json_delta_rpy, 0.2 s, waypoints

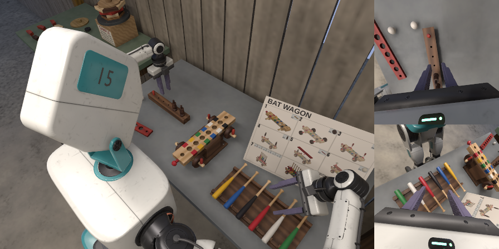R 414 -319 151, -23 53 -82, 70 68 24, 73. L 559 427 123, 0 -1 -100, 100 -1 0, 33. Base. Camera 2 -402 987, 41 50 -76, 71 -70 -9

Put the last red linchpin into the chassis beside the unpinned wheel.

{"right": {"position": {"x": 0.1, "y": 0.1, "z": 0.1}}, "left": {"position": {"x": -6.2, "y": 51.4, "z": -16.7}, "rotation": {"roll": 0.3, "pitch": -0.1, "yaw": 0.0}}}
